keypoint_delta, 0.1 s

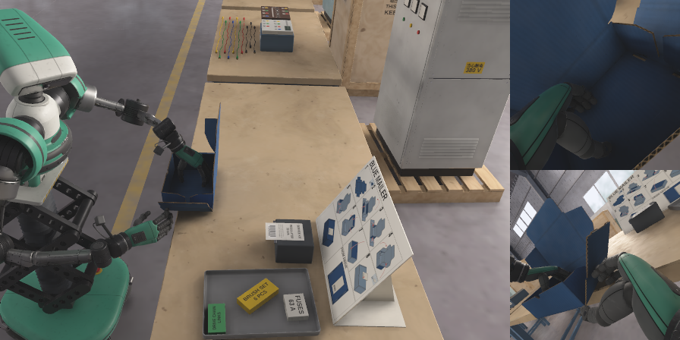R -286 977 1162, 20 13 97, 95 -26 -16, 53, tips 15 15 125, 20 83 126, 4 83 125, -12 84 121, -27 85 109. L -193 994 1369, -2 100 1, -98 -2 22, 69, tips 15 -6 125, 21 -90 125, 4 -88 125, -12 -89 121, -27 -91 109. Base. Camera 1012, 2 56 83, 100 -4 0

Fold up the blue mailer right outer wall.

R519481509488537489485500508t500496500i501500500m500499500r500500500 L506517500481494504497504500t500500500i500501501m500482502r500500500l500500500 B500500500
